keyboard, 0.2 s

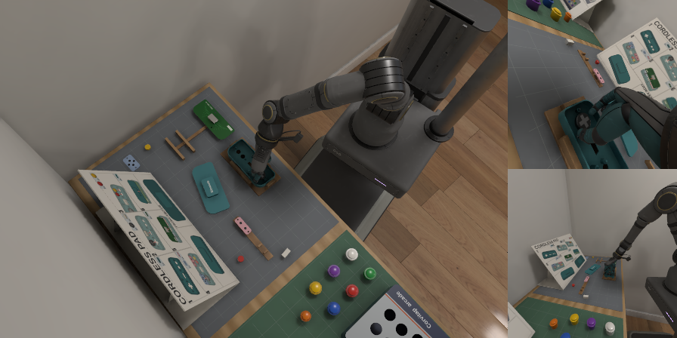R 53 1244 493, 0 100 0, -46 0 -89, 19, tips 12 18 104, 12 61 105, 6 38 53. Base. Camera 1275, 3 93 38, 100 -3 0

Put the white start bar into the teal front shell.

> d1 r19 s3 e1 middle 0 -1 4
